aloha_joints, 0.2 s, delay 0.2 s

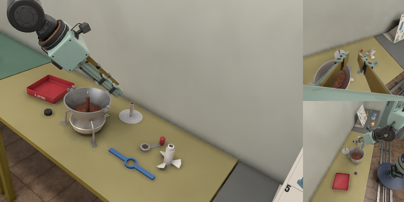R joints -22 38 143 -127 44 1, 666 55 227, 59 -37 -72, -52 -85 0, 38. Torso joints 166. Camera 71 -469 714, 71 44 -55, 59 -80 12
[-0.387, 0.663, 2.495, -2.211, 0.776, 0.012, 0.22, 0.166]

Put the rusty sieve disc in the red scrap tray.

[-0.566, 0.702, 2.454, -2.061, 0.784, 0.015, 0.22, 0.166]
